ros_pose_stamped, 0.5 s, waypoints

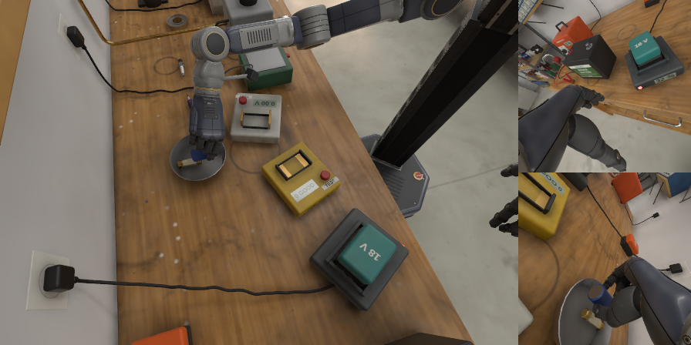R 636 -537 77, 29 -20 -94, 73 68 8, 13, tips 16 27 124, 15 68 126, 7 44 67, -10 40 60, -21 39 54. L 496 56 173, 0 0 -100, -100 0 0, 96, tips 15 12 123, 21 -106 124, 4 -106 125, -13 -107 122, -28 -104 102. Camera 873 -251 627, -39 -23 -89, -49 87 -1
right_pose: {position: {x: 0.6358, y: -0.5367, z: 0.0773}, orientation: {x: 0.398, y: 0.900, z: -0.033, w: 0.177}}
right_gripper: {position: 0.0135}
right_thumb: {thumb_x: 0.0156, thumb_y: 0.0272, thumb_z: 0.1243}
right_index: {index_x: 0.0149, index_y: 0.0677, index_z: 0.1256}
right_middle: {middle_x: 0.0066, middle_y: 0.0437, middle_z: 0.0672}
right_ring: {ring_x: -0.0096, ring_y: 0.0400, ring_z: 0.0600}
right_little: {little_x: -0.0211, little_y: 0.0394, little_z: 0.0545}
left_pose: {position: {x: 0.4965, y: 0.0556, z: 0.1727}, orientation: {x: 0.707, y: -0.707, z: -0.002, w: 0.000}}
left_gripper: {position: 0.0960}
left_thumb: {thumb_x: 0.0150, thumb_y: 0.0120, thumb_z: 0.1231}
left_index: {index_x: 0.0211, index_y: -0.1057, index_z: 0.1242}
left_middle: {middle_x: 0.0040, middle_y: -0.1062, middle_z: 0.1253}
left_ring: {ring_x: -0.0126, ring_y: -0.1069, ring_z: 0.1215}
left_little: {little_x: -0.0282, little_y: -0.1044, little_z: 0.1022}

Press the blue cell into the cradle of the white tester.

right_pose: {position: {x: 0.5264, y: -0.4995, z: 0.1101}, orientation: {x: 0.490, y: 0.854, z: -0.074, w: 0.160}}
right_gripper: {position: 0.0000}
right_thumb: {thumb_x: 0.0177, thumb_y: 0.0516, thumb_z: 0.1162}
right_index: {index_x: 0.0187, index_y: 0.0445, index_z: 0.1172}
right_middle: {middle_x: 0.0066, middle_y: 0.0447, middle_z: 0.0633}
right_ring: {ring_x: -0.0105, ring_y: 0.0417, ring_z: 0.0566}
right_little: {little_x: -0.0212, little_y: 0.0406, little_z: 0.0517}
left_pose: {position: {x: 0.4961, y: 0.0558, z: 0.1726}, orientation: {x: 0.708, y: -0.707, z: -0.001, w: 0.000}}
